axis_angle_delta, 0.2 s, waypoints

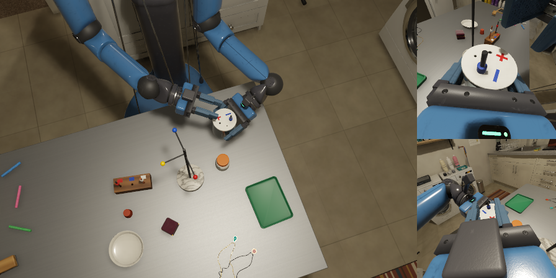R 381 209 250, 31 94 -15, 95 -32 0, 36. L 406 223 156, 50 -78 -37, -84 -54 0, 84. Base. Camera 846 169 1339, -32 1 -95, 4 100 0

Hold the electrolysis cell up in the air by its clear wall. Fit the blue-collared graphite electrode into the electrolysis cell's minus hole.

right position: -0.1 -0.1 0.2; rotation: 0.84 -0.23 0.49 0.1
left position: 0.0 0.0 0.0; gripper: 7.4
base: 0.0 0.0 0.0
